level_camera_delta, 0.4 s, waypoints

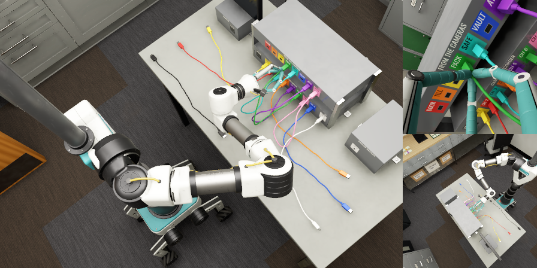R 104 1251 740, 74 37 56, -29 93 -22, 3, tips 0 -3 195, 6 8 198, -6 8 198. Base. Camera 1428, -14 92 37, 99 15 0

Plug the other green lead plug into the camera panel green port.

R498500498501500499497t500493503i501496499m500496499 B500500500
